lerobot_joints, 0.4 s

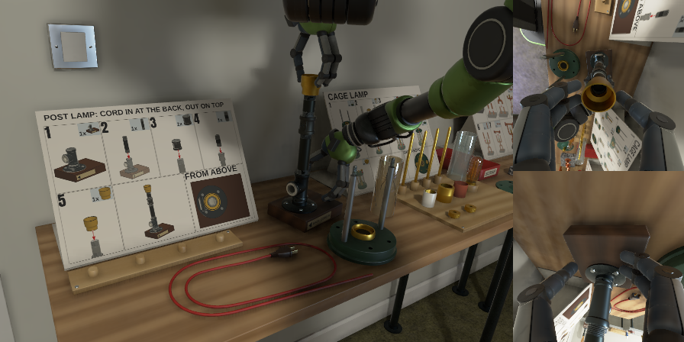R joints 17 21 44 68 -45 110, 611 -243 61, 11 41 -91, -94 -25 -23, 60, tips 0 -39 145, 12 38 146, -12 38 147. L joints -43 38 69 -29 -80 -132, 591 -179 338, -1 -1 -100, 99 12 -1, 47, tips 0 33 145, 12 -32 147, -12 -31 146. Torso joints 842. Base. Camera -97 335 451, 81 -46 -36, -48 -88 5
{"right_j1.pos": 16.7, "right_j2.pos": 20.5, "right_j3.pos": 43.6, "right_j4.pos": 68.1, "right_j5.pos": -44.8, "right_j6.pos": 110.3, "right_grip.pos": 48, "right_thumb_x.pos": 0.0, "right_thumb_y.pos": -38.9, "right_thumb_z.pos": 145.5, "right_index_x.pos": 11.5, "right_index_y.pos": 38.4, "right_index_z.pos": 146.2, "right_middle_x.pos": -11.5, "right_middle_y.pos": 37.9, "right_middle_z.pos": 146.9, "left_j1.pos": -42.6, "left_j2.pos": 38.4, "left_j3.pos": 68.7, "left_j4.pos": -29.1, "left_j5.pos": -80.3, "left_j6.pos": -132.4, "left_grip.pos": 38, "left_thumb_x.pos": 0.0, "left_thumb_y.pos": 33.0, "left_thumb_z.pos": 145.4, "left_index_x.pos": 11.5, "left_index_y.pos": -32.4, "left_index_z.pos": 146.7, "left_middle_x.pos": -11.5, "left_middle_y.pos": -30.7, "left_middle_z.pos": 146.5, "t1.pos": 841.6, "forward.pos": 0.0, "left.pos": 0.0, "turn_left.pos": 0.0}

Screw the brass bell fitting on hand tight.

{"right_j1.pos": 16.9, "right_j2.pos": 20.8, "right_j3.pos": 41.2, "right_j4.pos": 71.2, "right_j5.pos": -44.6, "right_j6.pos": 106.6, "right_grip.pos": 54, "right_thumb_x.pos": 0.0, "right_thumb_y.pos": -38.8, "right_thumb_z.pos": 145.6, "right_index_x.pos": 11.5, "right_index_y.pos": 53.3, "right_index_z.pos": 148.4, "right_middle_x.pos": -11.5, "right_middle_y.pos": 38.3, "right_middle_z.pos": 147.1, "left_j1.pos": -43.9, "left_j2.pos": 52.4, "left_j3.pos": 42.6, "left_j4.pos": -39.4, "left_j5.pos": -103.4, "left_j6.pos": -81.5, "left_grip.pos": 39, "left_thumb_x.pos": 0.0, "left_thumb_y.pos": 33.7, "left_thumb_z.pos": 145.5, "left_index_x.pos": 11.5, "left_index_y.pos": -32.5, "left_index_z.pos": 146.8, "left_middle_x.pos": -11.5, "left_middle_y.pos": -32.1, "left_middle_z.pos": 146.5, "t1.pos": 840.9, "forward.pos": 0.0, "left.pos": 0.0, "turn_left.pos": 0.0}
